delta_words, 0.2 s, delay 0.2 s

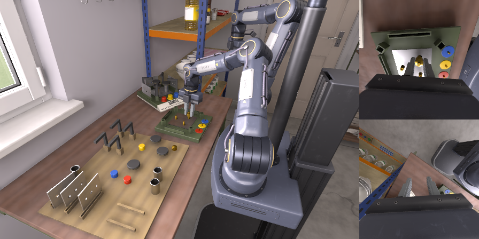R 302 368 1161, 0 100 0, 29 0 -96, 40. L 58 561 933, -3 100 -3, 84 1 -54, 22. Base. Camera 1482, 1 54 84, 100 -2 0

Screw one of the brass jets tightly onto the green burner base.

R right 0 L right 3 down 4 near 5 tipaway 0 close 21 B500500500
